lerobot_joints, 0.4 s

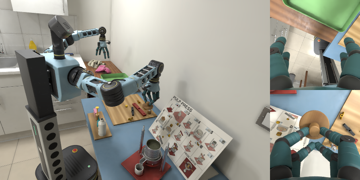R joints 59 104 -45 102 -79 103 96, 339 -523 1041, 0 0 -100, 6 100 0, 16, tips 19 -17 130, 19 15 131, -19 6 131, -19 -5 131. L joints 120 32 -101 69 -68 104 -52, 536 198 1132, 0 0 -100, 0 -100 0, 112, tips 19 66 131, 19 -66 131, -19 -66 131, -19 66 131. Torso joints 660. Base. Camera -354 -947 1508, 70 56 -45, 66 -75 10
{"right_j1.pos": 58.8, "right_j2.pos": 103.9, "right_j3.pos": -44.6, "right_j4.pos": 102.3, "right_j5.pos": -79.4, "right_j6.pos": 102.8, "right_j7.pos": 95.8, "right_grip.pos": 15, "right_thumb_x.pos": 18.9, "right_thumb_y.pos": -17.2, "right_thumb_z.pos": 130.3, "right_index_x.pos": 18.6, "right_index_y.pos": 15.2, "right_index_z.pos": 130.6, "right_middle_x.pos": -18.6, "right_middle_y.pos": 5.5, "right_middle_z.pos": 130.9, "right_ring_x.pos": -18.6, "right_ring_y.pos": -5.1, "right_ring_z.pos": 130.9, "left_j1.pos": 120.2, "left_j2.pos": 31.8, "left_j3.pos": -100.8, "left_j4.pos": 69.0, "left_j5.pos": -67.9, "left_j6.pos": 104.3, "left_j7.pos": -52.5, "left_grip.pos": 100, "left_thumb_x.pos": 18.6, "left_thumb_y.pos": 66.1, "left_thumb_z.pos": 131.0, "left_index_x.pos": 18.6, "left_index_y.pos": -66.1, "left_index_z.pos": 131.0, "left_middle_x.pos": -18.6, "left_middle_y.pos": -66.1, "left_middle_z.pos": 131.0, "left_ring_x.pos": -18.6, "left_ring_y.pos": 66.1, "left_ring_z.pos": 131.0, "t1.pos": 659.9, "forward.pos": 0.0, "left.pos": 0.0, "turn_left.pos": 0.0}

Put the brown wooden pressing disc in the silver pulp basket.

{"right_j1.pos": 61.8, "right_j2.pos": 119.8, "right_j3.pos": -53.0, "right_j4.pos": 89.7, "right_j5.pos": -76.3, "right_j6.pos": 101.9, "right_j7.pos": 69.2, "right_grip.pos": 1, "right_thumb_x.pos": 18.9, "right_thumb_y.pos": -5.8, "right_thumb_z.pos": 126.3, "right_index_x.pos": 18.6, "right_index_y.pos": -2.8, "right_index_z.pos": 122.6, "right_middle_x.pos": -18.6, "right_middle_y.pos": -13.4, "right_middle_z.pos": 120.5, "right_ring_x.pos": -18.6, "right_ring_y.pos": 13.7, "right_ring_z.pos": 120.5, "left_j1.pos": 120.2, "left_j2.pos": 31.7, "left_j3.pos": -100.8, "left_j4.pos": 68.9, "left_j5.pos": -68.0, "left_j6.pos": 104.2, "left_j7.pos": -52.5, "left_grip.pos": 100, "left_thumb_x.pos": 18.6, "left_thumb_y.pos": 66.1, "left_thumb_z.pos": 131.0, "left_index_x.pos": 18.6, "left_index_y.pos": -66.1, "left_index_z.pos": 131.0, "left_middle_x.pos": -18.6, "left_middle_y.pos": -66.1, "left_middle_z.pos": 131.0, "left_ring_x.pos": -18.6, "left_ring_y.pos": 66.1, "left_ring_z.pos": 131.0, "t1.pos": 659.8, "forward.pos": 0.0, "left.pos": 0.1, "turn_left.pos": 0.0}
